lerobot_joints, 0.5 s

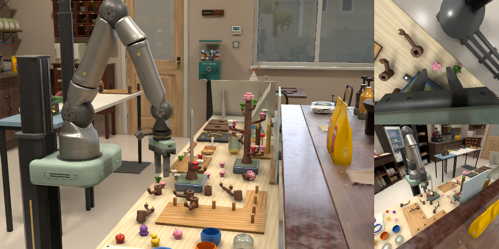R joints 9 19 9 142 -8 20 -39, 354 -2 61, 0 0 -100, -73 69 0, 44. Torso joints 491. Camera 740 -1422 526, -20 96 -19, 98 20 0
{"j1.pos": 9.0, "j2.pos": 18.7, "j3.pos": 9.1, "j4.pos": 141.6, "j5.pos": -7.8, "j6.pos": 20.2, "j7.pos": -39.5, "grip.pos": 40, "t1.pos": 491.4}

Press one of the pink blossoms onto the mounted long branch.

{"j1.pos": 6.5, "j2.pos": 24.9, "j3.pos": 6.4, "j4.pos": 141.4, "j5.pos": -10.1, "j6.pos": 14.1, "j7.pos": -37.4, "grip.pos": 40, "t1.pos": 491.4}
